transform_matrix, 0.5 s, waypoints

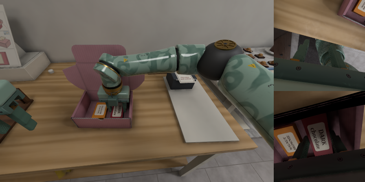R 527 26 829, 0 0 -100, -16 -99 0, 52. L 397 249 978, 1 0 -100, 0 -100 0, 50. Base. Head -8 44. Camera 228 -18 1219, 71 -10 -69, -14 -99 0
right matrix: 0.987 -0.159 0.004 0.527 -0.159 -0.987 0.002 0.026 0.003 -0.003 -1.000 0.829; gripper: 0.052
left matrix: 1.000 -0.003 0.008 0.397 -0.003 -1.000 0.004 0.249 0.008 -0.004 -1.000 0.978; gripper: 0.050
base: 0.000 0.000 0.000
head: -0.144 0.761

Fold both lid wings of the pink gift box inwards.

right matrix: 0.987 -0.159 0.004 0.527 -0.159 -0.987 0.003 0.025 0.004 -0.003 -1.000 0.838; gripper: 0.063
left matrix: 1.000 -0.004 0.008 0.397 -0.004 -1.000 0.005 0.249 0.008 -0.005 -1.000 0.978
